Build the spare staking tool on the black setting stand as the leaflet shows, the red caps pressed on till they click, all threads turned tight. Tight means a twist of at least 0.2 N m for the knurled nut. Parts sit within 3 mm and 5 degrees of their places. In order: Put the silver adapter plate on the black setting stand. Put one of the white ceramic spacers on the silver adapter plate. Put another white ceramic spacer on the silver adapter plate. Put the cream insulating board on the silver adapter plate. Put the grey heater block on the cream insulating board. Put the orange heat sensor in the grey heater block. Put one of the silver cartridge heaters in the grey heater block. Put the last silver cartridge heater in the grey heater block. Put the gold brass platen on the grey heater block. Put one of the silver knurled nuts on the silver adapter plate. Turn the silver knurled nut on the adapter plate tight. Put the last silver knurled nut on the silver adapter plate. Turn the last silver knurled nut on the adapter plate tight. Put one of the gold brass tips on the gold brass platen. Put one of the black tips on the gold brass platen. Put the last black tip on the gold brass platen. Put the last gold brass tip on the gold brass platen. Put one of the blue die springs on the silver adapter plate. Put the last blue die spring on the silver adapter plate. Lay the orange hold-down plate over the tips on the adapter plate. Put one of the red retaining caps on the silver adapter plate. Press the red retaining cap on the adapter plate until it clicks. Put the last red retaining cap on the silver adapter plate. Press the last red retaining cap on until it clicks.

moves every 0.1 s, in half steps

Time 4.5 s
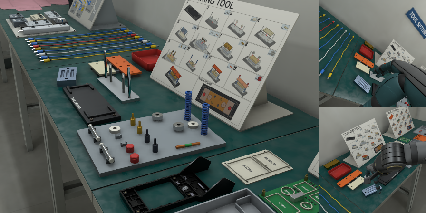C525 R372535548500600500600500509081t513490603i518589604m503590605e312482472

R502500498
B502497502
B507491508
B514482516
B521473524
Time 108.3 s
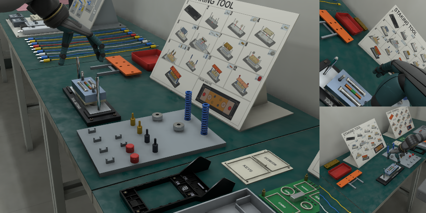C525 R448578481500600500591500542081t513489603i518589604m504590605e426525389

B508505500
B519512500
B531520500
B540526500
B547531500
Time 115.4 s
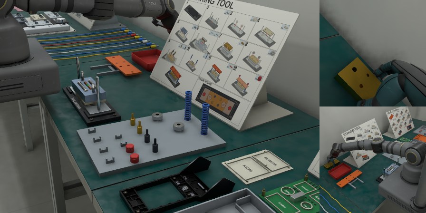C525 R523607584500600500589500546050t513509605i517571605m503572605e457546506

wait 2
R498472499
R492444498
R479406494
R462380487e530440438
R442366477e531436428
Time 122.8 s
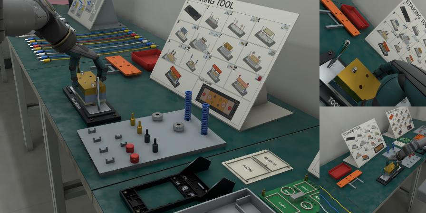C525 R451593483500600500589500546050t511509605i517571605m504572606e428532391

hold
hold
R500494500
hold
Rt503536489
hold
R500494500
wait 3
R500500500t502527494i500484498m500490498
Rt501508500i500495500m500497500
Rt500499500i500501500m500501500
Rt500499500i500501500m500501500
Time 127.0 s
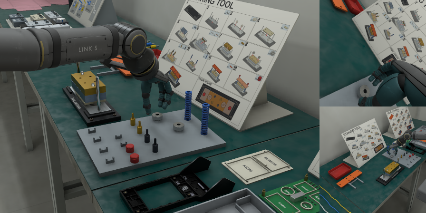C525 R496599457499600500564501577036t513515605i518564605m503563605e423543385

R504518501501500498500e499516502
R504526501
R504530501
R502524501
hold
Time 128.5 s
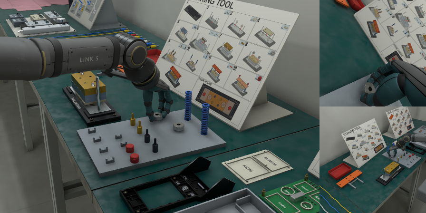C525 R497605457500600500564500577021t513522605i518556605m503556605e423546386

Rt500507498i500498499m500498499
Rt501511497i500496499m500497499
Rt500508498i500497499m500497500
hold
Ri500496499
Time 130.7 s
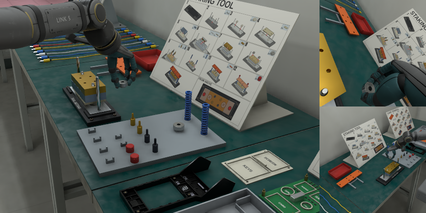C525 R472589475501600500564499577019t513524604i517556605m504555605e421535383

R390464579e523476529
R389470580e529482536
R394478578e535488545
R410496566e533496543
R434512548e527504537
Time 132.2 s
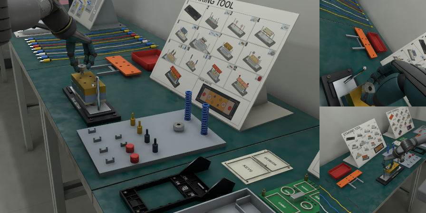C525 R445587494500600500564500577019t513524605i518556605m504555605e429533393

R501510498
R500510500
R500508500
R500500500t501508498i500495499
Rt501509497i500495498
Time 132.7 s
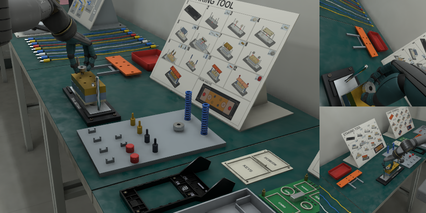C525 R445587494500600500564500577019t513524604i518556605m504555605e429533394

hold
R500498500t501509498
Rt501508498
hold
Rt501507498i499496499
R500498500501512498500t501506498
R500498500501526498500m500498499
R500498500500540500500
R500498500500544500500t501508498i500495499m500497499
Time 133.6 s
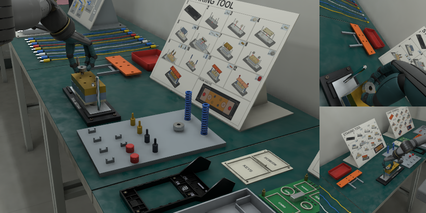C525 R445587494500600500572500569019t513524604i517556605m504555605e431533395

R500498500500546500500t502509498i500494499
R500498500500546500500e519508537
R500498500500536500500t501504499i500498499m500499499
R500498500500522500500t500499500i499500500m500501500
Rt500498500i500501500
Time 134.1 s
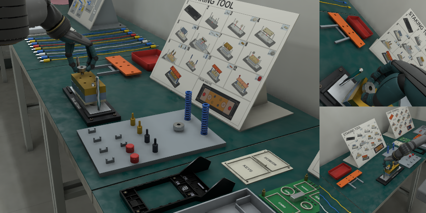C525 R445587494500600500589500546020t513523604i518557605m504556605e434533402

Rt500498500i500502500m500502500
Rt500498500i500503500m500502500
Rt500496500i500504500m500504500
Rt500490500i500510500m500510500
Rt500485500i500515500m500515500
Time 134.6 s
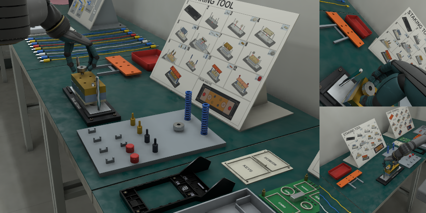C525 R445587494500600500589500545035t513516604i518565605m503563605e434533402

Rt500484500i500515500m500516500
Ri500509500
hold
hold
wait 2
R508500502
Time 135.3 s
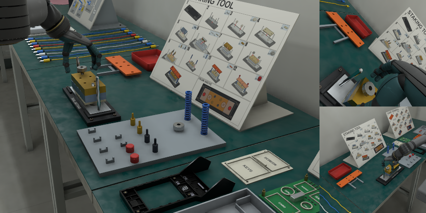C525 R445587494500600500589500545061t513503604i518576605m503577605e434533402

R515500506
R522502510
R524502511501500498500
R520500510
hold
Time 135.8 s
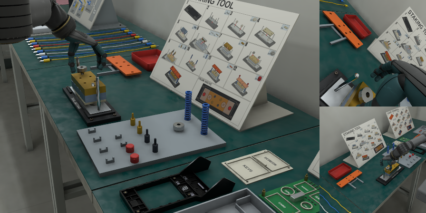C525 R448588496500600500589500545061t513503604i518576605m503577605e434533404

hold
hold
R505500512
R510502522
R516502530
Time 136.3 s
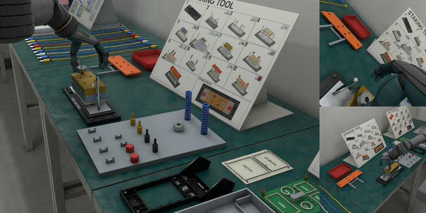C525 R449588497501600500589500545063t512501604i518576605m503577605e435533405

R523500528
R529500521
R535500510t499504501
R536500498t497505501
R534498485t495506501
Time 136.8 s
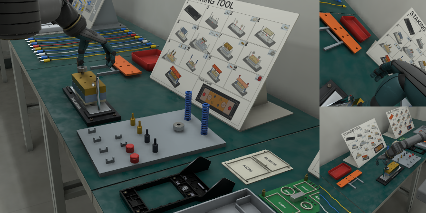C525 R454588502500600500589500545064t518500605i518576605m503577605e436533409

R524500474t493505500
R513500468t489503500e489506466
R497500466t489499499
R484500470t491495499
R475500478t495493499
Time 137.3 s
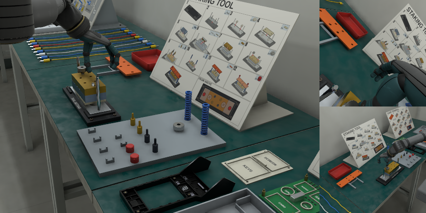C525 R457588496501600500590500545056t509508605i518576605m503577605e435534404

R470500489t499493499
R470500502t502495499
R474500511t504497500
R481500522t505499500
R492500527t506501501
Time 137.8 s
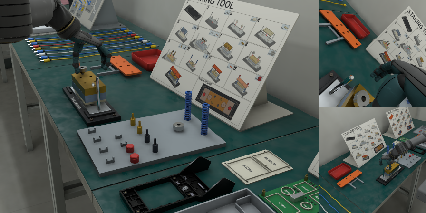C525 R451588496501600500589499545064t508500604i518576605m503577605e435533404

R506500529t505502501
R517500528t506503501
R527500522t505506501
R534500512t502508501e504508509
R534498497t499509501
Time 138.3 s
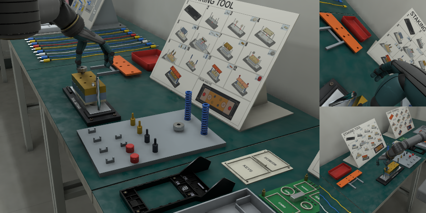C525 R453588501500600500589500545066t518498604i518576605m503577605e436533409

R533498487t497508501
R524500476t495506500
R513500468t492504500
R499502466t491500499
R486502469t491497499
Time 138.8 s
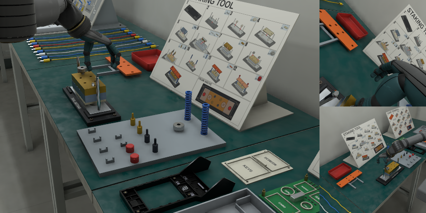C525 R457588498501600500590499544053t515511605i518576605m503577605e435533405

R476502476t493493499
R468500487t496491500
R467500499t500489500
R471500513t502491500
R481500522t504494500e509508526
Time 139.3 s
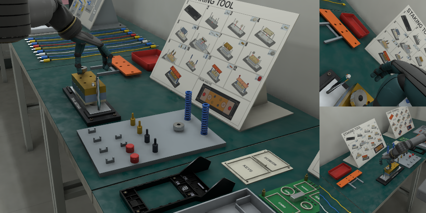C525 R452588495501600500589499545063t507501604i518576605m503577605e434533403

R492500527t505497500
R504500528t505500500
R517498528
R525500520t503504500
R535500510t501505500
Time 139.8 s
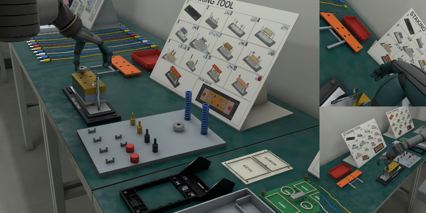C525 R452588501501600500589500545067t515497604i518576605m503577605e436534409

R534500497t499506500
R533500487t496506501
R524500476t494505501
R514500467t491504501
R498500464t489501500
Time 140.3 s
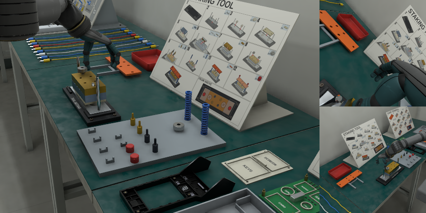C525 R457588499501600500590499544056t519508605i518576605m503577605e436533407

R485502466t489497499e487506465
R474502476t492493499
R468500487t496491499
R468500501t500491499
R474500511t502494499
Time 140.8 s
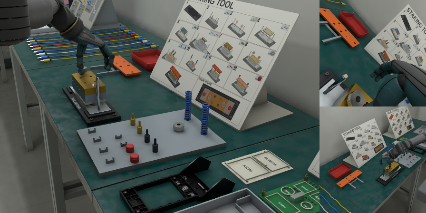C525 R453588495501600500589499545061t507503604i518576605m503577605e434534402

R482500511t503496500
Rt504498500
Rt504500500
Rt504502500
Rt502503501
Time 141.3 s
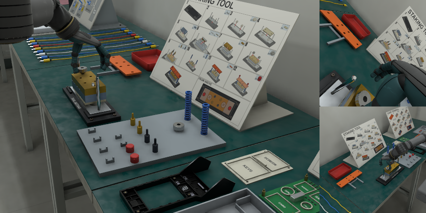C525 R450588496501600500589499545065t512499604i518576605m503577605e435534404

Rt501503501
R500500506t501503501
R501500517t501504500
R505498524
R513498527t501505500
R522498523t501506501
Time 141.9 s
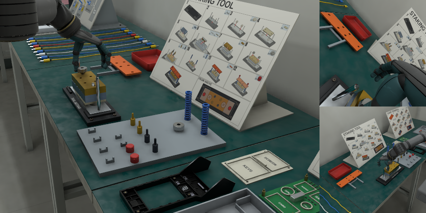C525 R451588499500600500589500545065t513499604i518576605m503577605e436534407

R531500515t500507501
R536500504t498508501
R536500492t496508501
R529500479e493504479
R517500470t493503500e490506470
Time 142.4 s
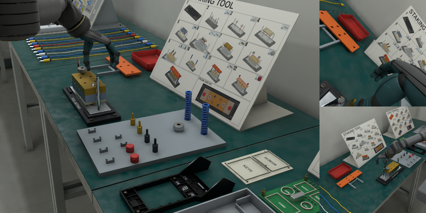C525 R457588500501600500590500544056t516508605i518576605m503577605e436533408

R503500468t493500499
R490500468t494497499
R480500476t497496499
R473500484t498493499
R470500496t500493499
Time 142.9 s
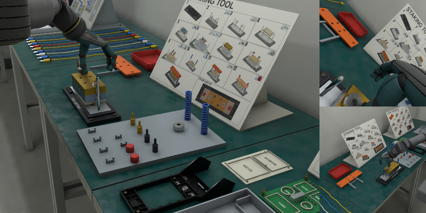C525 R454588495501600500589499545057t508507604i518576605m503577605e434534402

R469500508t502493500
R476500518t504495500
R486500527t505497500
R500500529t505499500
R510500530t505501501
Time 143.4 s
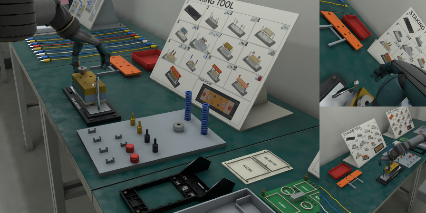C525 R450588499501600500589500545066t511497604i518576605m503577605e435533406

R522500523t505503501e508510523
R531500515t503505501
R534500504t501508501
R536500492t498509501
R528500481t496509501
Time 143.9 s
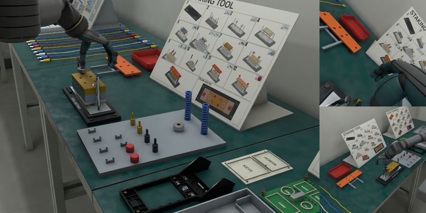C525 R455588501500600500589500545064t520499604i518576605m503577605e436534409

R521500471t493507500
R506500466t491503500
R493500467t490499499
R481500474t491495499
R472502482t493492499
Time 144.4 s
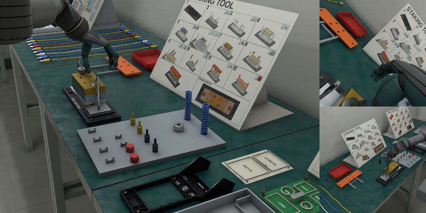C525 R456588495501600500590499545053t509511604i518576605m503577605e434533403

R469502493t497490500
R469500506t501490500
R477500516t503493500
R485500525t505495500e510508524
R498500529t505498500
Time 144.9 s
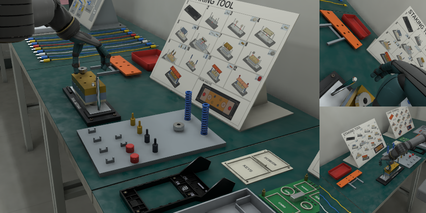C525 R451589497501600500589499545065t508498604i518576605m503577605e435533405

R510500530t505501500
R522498523t504503501
R531498515t503504501
R536500504t501506501
R535500493t498508501
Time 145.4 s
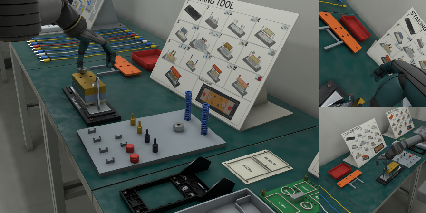C525 R455588502500600500589500545067t518497604i518576605m503577605e436534409

R529500479t496509501
R519500470t492508500
R506500466
R491502466t489500499
R479502471t491496499e489508472
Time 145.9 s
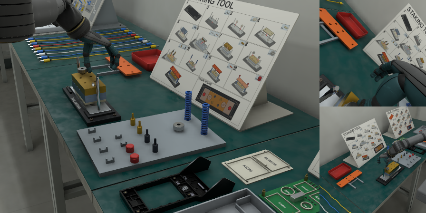C525 R457588496501600500590499544053t512511604i518576605m503577605e435533405

R472502482t494493499e493506479
R469500493t497491500
R469502506t501491500
R476502510t503493500
Rt505496500
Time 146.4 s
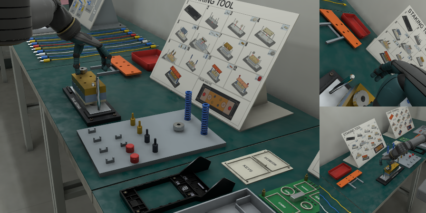C525 R451589496501600500589499545063t507501604i518576605m503577605e434534403

R494500505t505498500
Rt504500501
Rt504501501
Rt502503501
R502498501
R501498511t500503500
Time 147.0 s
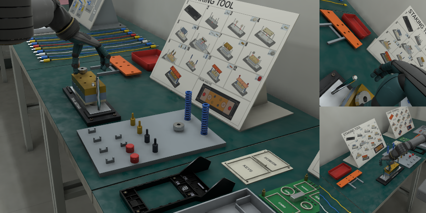C525 R450589496501600500589499545064t513499605i518576605m503577605e435534404

R502500521t500503500
R507500527t500504500
R518500526t500505500
R527500520t500507500
R535500510t500509500
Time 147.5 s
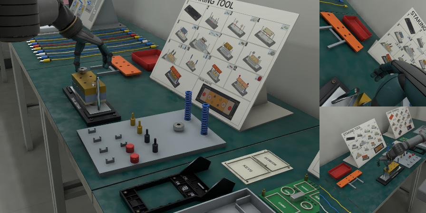C525 R452589501500600500589500545066t515498604i518576605m503577605e436534409

R536500498
R532500484t496507500e495508482
R522500475t494504500e491504473
R511500470t493501500e489504472
R497500468t493498500
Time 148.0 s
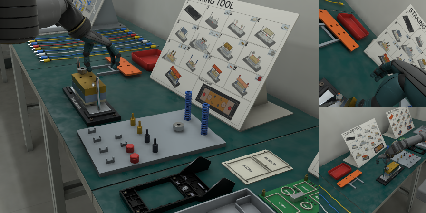C525 R457589499501600500590499545054t515509604i518576605m503577605e436534406

R486500471t494495500
R475500478t496493500
R468500487t498491500
R467500499t501491500
R470500510t503491500
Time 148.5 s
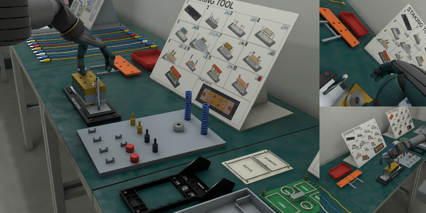C525 R454589495501600500589499545058t507506604i518576605m503577605e434534402

R479500523t505494500
R492500529t506497500
R506500529t505500500
R518500526t504502500
R526500518t502504501e506508516
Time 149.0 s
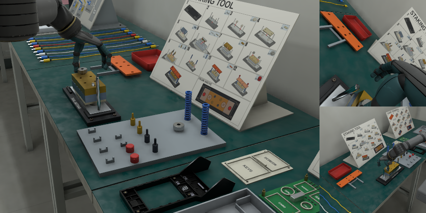C525 R451589500501600500589500545067t514497604i518576605m503577605e436534408

R533500509t500505501
R534500497t498507501
R531500486t496508501
R522500475t494508500
R513500468t491506500
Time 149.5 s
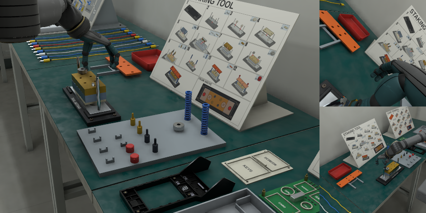C525 R457589500501600500590499544059t520504605i518576605m503577605e436534408

R511500468t490502499
R511502470t491497499
R500500471t493495499
R484500475t500496500
R468500480t503497500e492506479
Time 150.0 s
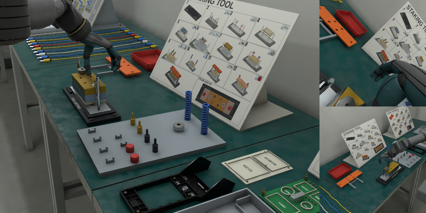C525 R458589494501600500589499545059t509505604i518576605m503577605e434533402

R458500488
R453500505
R458500517500498500500t501502500i500498500m500497500
R467498520500486500500t501506500i500497500m500498500
R480496513500472500500t501504500m500498500
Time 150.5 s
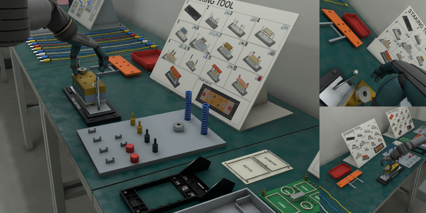C525 R449589494501600500589499545059t512504604i518575605m503575605e434534402

R488494505500460500500
R492496500499456502500t500506500i500496500m500497500e484500468
R492498498500454500500t500503500i500497500m500498500
R493500496502454501500t500505500i500495500m500495500
R495498496502454501500i500495500m500495500
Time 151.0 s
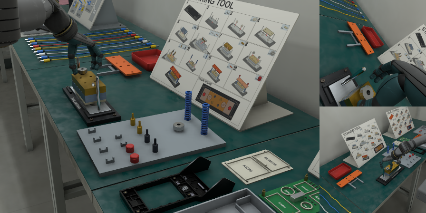C525 R447588495501600500570499571048t513510604i518570605m503572605e431533396

R495500496499454502500t500504500i500495500m500495500
R495500494499454502500t500504500i500495500m500495500
R497500495500456500500i500496500m500495500e487496480
R498500493500456500500t499500500i500499500m500499500
R497498495500458500500t500504500i500497500m500499500
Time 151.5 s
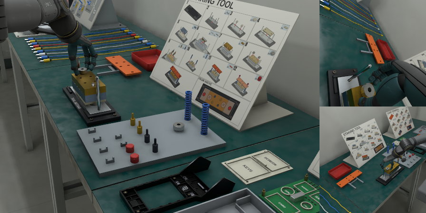C525 R445589494501600500543500590037t513515604i518564605m504565605e428532392

R499498496500470500500t500501500i500499500m500498500
Rt500502500i500498500m500499500
Rt500506499i500495499m500497499
Rt500499500i500501500m500499500
hold
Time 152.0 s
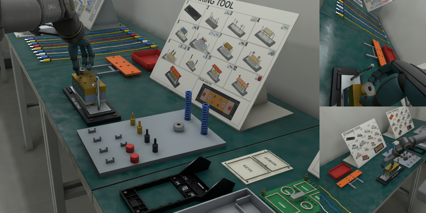C525 R445588494501600500531500595030t513519604i517560605m504563605e428532391

Ri500503501
hold
R500502500
Rt500505500i500494499m500495500
Rt500511500m500489500
Ri500494500m500490500
Rt500504500i500496500m500495500
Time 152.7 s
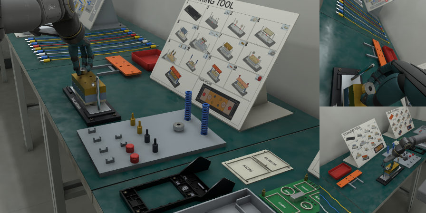C525 R445589494501600500531500595023t513522604i517558605m504556605e428532391

Rt500498500i500496500m500501500
Rt501507498i500496499m500496499
Rt502518494i500491497m500493497
Rt502522493i500488496m500491497
R500500500500512500500t501516495i500491497m500494497
R500498500500538500500t501516495i499490497m501494498e503498503
